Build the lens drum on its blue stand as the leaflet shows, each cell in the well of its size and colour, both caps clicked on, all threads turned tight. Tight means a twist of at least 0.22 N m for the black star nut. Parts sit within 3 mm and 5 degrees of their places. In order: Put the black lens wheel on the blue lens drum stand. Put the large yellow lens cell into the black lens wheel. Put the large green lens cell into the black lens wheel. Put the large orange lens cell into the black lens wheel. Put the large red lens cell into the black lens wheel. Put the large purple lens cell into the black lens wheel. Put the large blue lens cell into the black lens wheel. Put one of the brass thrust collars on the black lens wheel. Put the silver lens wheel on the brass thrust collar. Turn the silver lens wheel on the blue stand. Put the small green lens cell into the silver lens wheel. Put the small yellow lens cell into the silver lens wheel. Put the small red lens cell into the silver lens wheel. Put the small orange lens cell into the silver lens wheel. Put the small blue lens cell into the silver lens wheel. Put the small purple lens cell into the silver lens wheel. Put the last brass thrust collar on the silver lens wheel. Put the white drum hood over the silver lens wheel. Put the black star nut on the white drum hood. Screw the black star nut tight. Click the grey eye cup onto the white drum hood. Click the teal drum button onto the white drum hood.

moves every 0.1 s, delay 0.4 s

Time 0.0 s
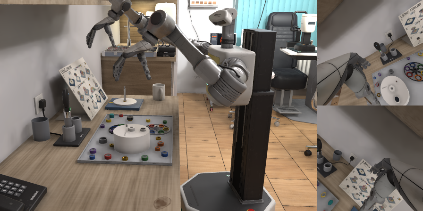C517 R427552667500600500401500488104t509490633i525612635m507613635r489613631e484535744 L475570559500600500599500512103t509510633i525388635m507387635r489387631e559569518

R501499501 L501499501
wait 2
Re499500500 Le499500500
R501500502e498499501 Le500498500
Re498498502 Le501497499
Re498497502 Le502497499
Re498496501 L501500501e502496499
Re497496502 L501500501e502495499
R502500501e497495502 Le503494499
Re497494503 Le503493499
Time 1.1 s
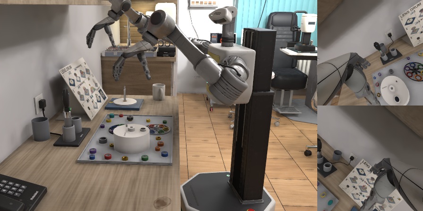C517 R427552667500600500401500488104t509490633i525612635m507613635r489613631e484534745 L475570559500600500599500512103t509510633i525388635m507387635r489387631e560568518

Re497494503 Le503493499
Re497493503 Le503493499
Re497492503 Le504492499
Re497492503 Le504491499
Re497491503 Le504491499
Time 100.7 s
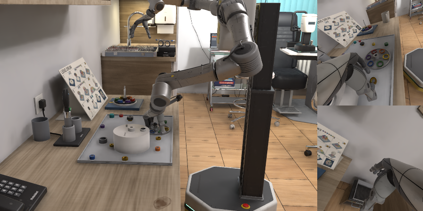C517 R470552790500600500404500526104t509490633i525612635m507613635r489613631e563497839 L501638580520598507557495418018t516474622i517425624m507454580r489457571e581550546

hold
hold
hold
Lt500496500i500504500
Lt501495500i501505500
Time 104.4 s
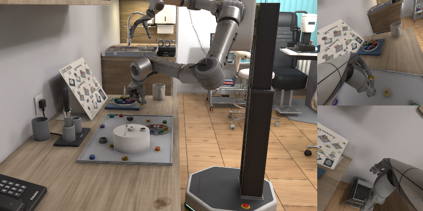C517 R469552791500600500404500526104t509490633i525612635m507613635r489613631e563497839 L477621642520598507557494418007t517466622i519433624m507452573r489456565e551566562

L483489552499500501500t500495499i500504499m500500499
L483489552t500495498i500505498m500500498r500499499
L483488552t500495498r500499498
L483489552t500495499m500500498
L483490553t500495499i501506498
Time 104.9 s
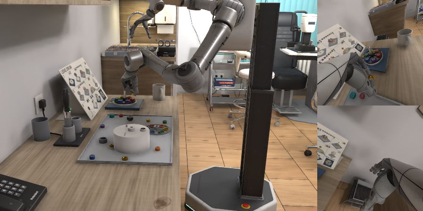C517 R469552791500600500404500526104t509490633i525612635m507613635r489613631e563497839 L466616669521598506558493419007t517466622i519433624m507452573r489456565e534574581

L483491550t500495499r500500499
L485494546t500495498
L488499537t500495498m500500499
L492505527t500494498
L495506514t500495498
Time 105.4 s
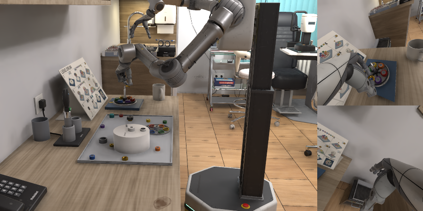C517 R470552791500600500404500526104t509490633i525612635m507613635r489613631e563497839 L457611693521598505558492419007t517466622i518433624m507452570r489455563e517575604

L499504505t500495498
L500501499t500495499i501505498
Lt500497499i501503498m500500502r500500501
Lt499497499m500500503r500500502
Lt499497499
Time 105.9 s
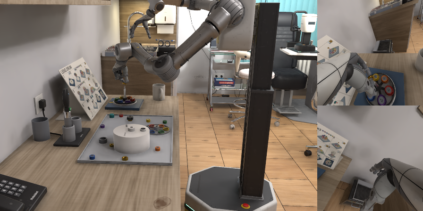C517 R470552791500600500404500526104t509490633i525612635m507613635r489613631e563497839 L450612711521598505557492419007t517466622i518433624m507452569r489455562e510573620

Lt499496499i500503499m500500502r500501502
L501499497t499496499
Lt499496499
Lt499497499
Lt499497499
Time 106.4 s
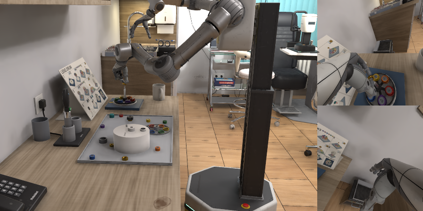C517 R470552791500600500404500526104t509490633i525612635m507613635r489613631e563497839 L450612711520598506558493419007t517466622i519433623m507452572r489455564e510573620

Lt499497499
Lt499497499
L500501499504500496500t499497499
L499502498508500491500t499497499
L498503497510499488500t499497499
L498503497510499488500t499496499
L498503498510500488500i500502499
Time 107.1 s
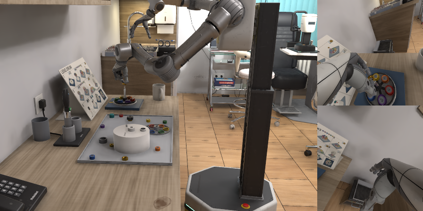C517 R470552791500600500404500526104t509490633i525612635m507613635r489613631e563497839 L450612711520598506558493419007t517466623i518433624m507452573r489456565e510573620

L499503498510500489500i500502500
L500505499507500493500t500499500i500501501m499501507r500501506
L501508499t500496500i500503501
L501512499i500504501
L501515498t501496500i501505500r500500502
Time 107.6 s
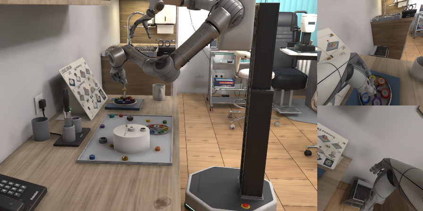C517 R470552791500600500404500526104t509490633i525612635m507613635r489613631e563497839 L450614711537590521557496418002t518463622i519436623m507452573r489456565e510573620

L501515498t500501501i501505500m500499501
Lt499500500i500502499
Lt500497499i500504498m500500499r500500498
L501499499t500495498i500504497m500500496r500500497
L501499499500500500500r500500497
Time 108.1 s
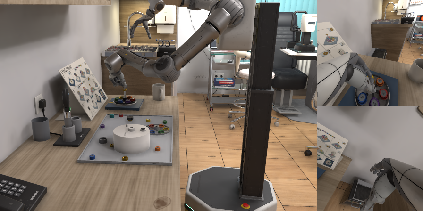C517 R470552791500600500404500526104t509490633i525612635m507613635r489613631e563497839 L450619711543586527557497418000t518459622i519439624m506454579r489457571e511574622

Li501504498m500500497r500500497
L501499499m500500498r500500497
Lt500498499i500502499m500500499r500500499
Lt500501500i499500500m500500501r500500502
Li500499500
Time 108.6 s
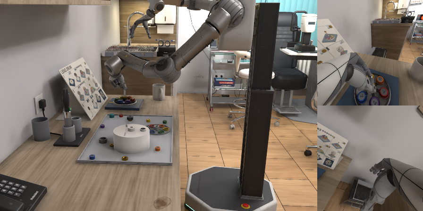C517 R470552791500600500404500526104t509490633i525612635m507613635r489613631e563497839 L450621711543586527557497418000t518460622i519440624m507453577r489457569e511575623

Lt500501500i500499500
Lt500501500i500499500
Lt500502500i500498500
Lt499505500i499494500m500500501
Lt499509500i499491500m500500502r500500502
Lt498511500i498489500m500500502
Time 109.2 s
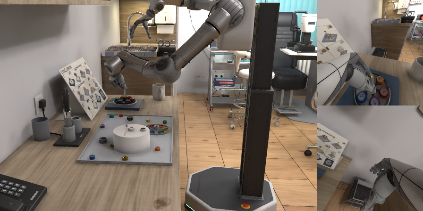C517 R470552791500600500404500526104t509490633i525612635m507613635r489613631e563497839 L450621711543586527557497418000t518461622i519439624m507453576r489457569e511575623

Lm500500502
Lm500500502r500500501
hold
hold
L501492499
L501484499
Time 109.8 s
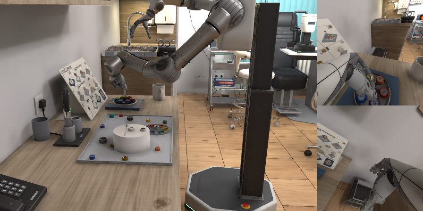C517 R470552791500600500404500526104t509490633i525612635m507613635r489613631e563497839 L450621711543586527557497418016t516473622i517426624m507453579r489457571e511575623

L501475499
L501472498
L501479498
hold
hold
hold
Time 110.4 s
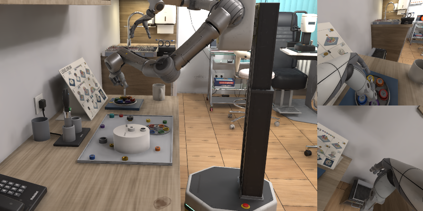C517 R470552791500600500404500526104t509490633i525612635m507613635r489613631e563497839 L450617711543586527557497418018t516474622i517425624m507453580r489457571e510574621

Lt500500501i500498501m500500501
Lt498506507i500490508m499499513
Lt496519512i503476512m498486536
Lt494530510i504469509m499454550
Lt495527503i507477502m501440538
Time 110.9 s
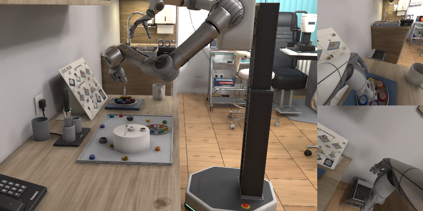C517 R469552791500600500404500526104t509490633i525612635m507613635r489613631e563497839 L450611711543586527557497418018t516474622i517425624m507453580r489457571e509572620

Li506489499m502453516
Lt499508498i504496499m502476502
hold
hold
L502488497t501493501i500506501m500505500
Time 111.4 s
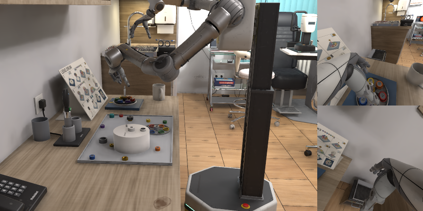C517 R470552791500600500404500526104t509490633i525612635m507613635r489613631e563497839 L450611711543586527557497418093t509505634i523390635m506402635r489457571e509572620

L503478494t502490501i500510501m500509500
L507478484500501501500t502488501i500511501m500511500
L512487472499501501500t502490500i500510500m500510500
L518497460498503503500t502490500i500510500m500510500
L521504453498504504500t502490500i500510500m500511500
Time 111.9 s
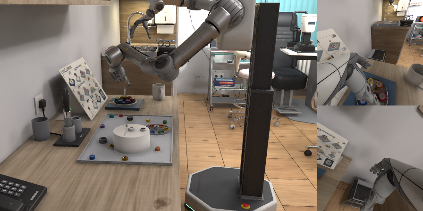C517 R469552791500600500404500526104t509490633i525612635m507613635r489613631e563497839 L450608710543586527557497418098t509506634i525392635m507391636r489457571e509572620

L524509449497506505500t502490500i500510500m500511500
L524512447497507506500t502490500i500510500m500511500
L524513448497507507500t502490500i500511500m500511500
L524513448496507508500t502491500i500511500m500511500
L525513448496508509500t501492500i500506500m500505500
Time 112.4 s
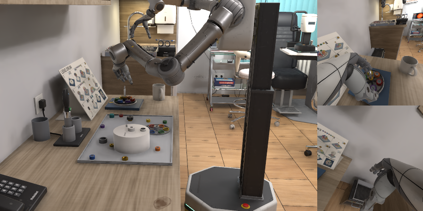C517 R470552791500600500404500526104t509490633i525612635m507613635r489613631e563497839 L457605696539589523554498416067t512491634i525408636m507407636r489457571e515573605

L525513447496508509500t500498500i500504500m500504500
L525514448496508509500t500497500
L524513448497508509500i500503499m500503499
L524514448497508509500t500499500i500500499m500501500
L524513448497508509500t500499500
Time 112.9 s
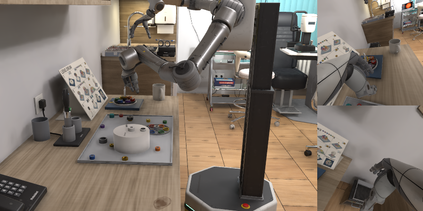C517 R470552791500600500404500526104t509490633i525612635m507613635r489613631e563497839 L471612667527596512543499410035t514475634i525424636m507423636r489457571e530573583

L525513448497507508500i500499500e538485469
L524513448498507508500
L524514448499506507500
L523514449499505506500
L521515453499503504500
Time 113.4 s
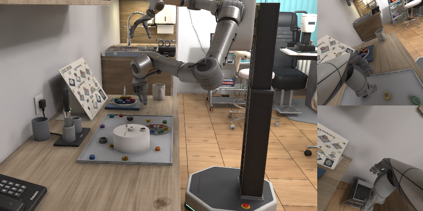C517 R470552791500600500404500526104t509490633i525612635m507613635r489613631e563497839 L483619640511599503530500405032t515474634i525425635m507426636r489457571e550567563

L519516459499502503500
L514517470499501501500
L509517481
L504510491
hold
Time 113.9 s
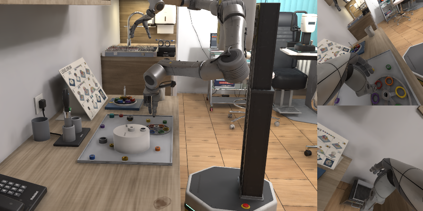C517 R470552790500600500404500526104t509490633i525612635m507613635r489613631e563497839 L494626617501600501523501403031t515473634i525425635m507426636r489457571e571557550

L501499500
hold
hold
hold
L501499501
hold
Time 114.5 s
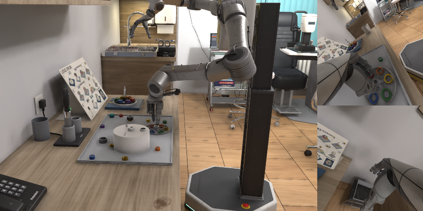C517 R469552790500600500404500526104t509490633i525612635m507613635r489613631e563497839 L498632608500600500522500402031t515473634i525425635m507426636r489457571e576554548

L501499501
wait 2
L501506501
L500512501
L500514500
L500512499t500498500m500502500
L501508500t501495500i500503501m500506500
L501505500
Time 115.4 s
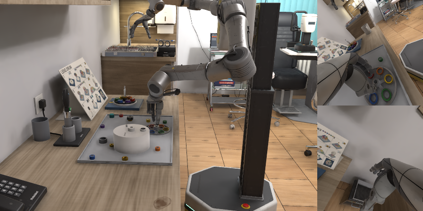C517 R470552790500600500404500526104t509490633i525612635m507613635r489613631e563497839 L498633609500600500522500402031t515473634i525425635m507426636r489457571e576555549

L501502500t501495500i500505500m500506500
Lt500501500i500507500m500506500
Lm500501500
Li500506500
Lt500498500i500502500m500503499
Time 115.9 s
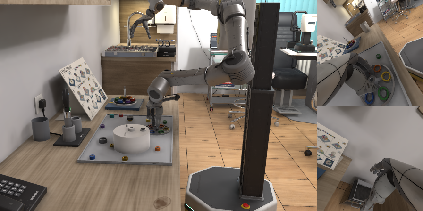C517 R469552790500600500404500526104t509490633i525612635m507613635r489613631e563497839 L498639608500600500522500402024t515470634i525427636m507431636r489457571e576558551

Lt501491498i499504498m499506498r500500499
Lt501486496i499507497m499508497r500500497
Lt501487496
L500494501t501488497r500500497
L500485503t501488497r500500497
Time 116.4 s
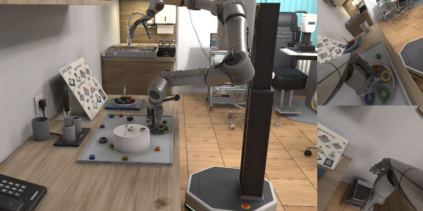C517 R469552791500600500404500526104t509490633i525612635m507613635r489613631e563497839 L498639609500600500522500402021t515471634i526434636m507433636r489457571e576559551

L497477511500499500500t501488497r500500497
L492473523500497500500t500488497r500500497
L486474535500492500500t501486497i499507498m500507497r500499497e488514510
L482478545500486500500t501484496i498508498m500508497r500499497
L480482550500481500500t501483495i498509497m500509496r500499497
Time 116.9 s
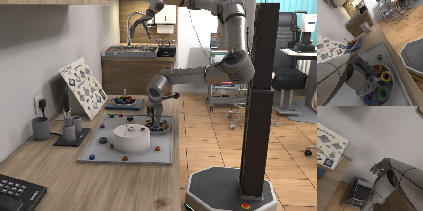C517 R469552790500600500404500526104t509490633i525612635m507613635r489613631e563497839 L498637609500600500522500402018t515469634i526435635m506435635r489457567e575557550

L480484552500478501500t501483495r500499498
L480484553501475501500t501483495e489548544
L479484553501473501500t501483495r500498499e489551554
L480484552500472501500t501483495
L480483551500472501500t500483495
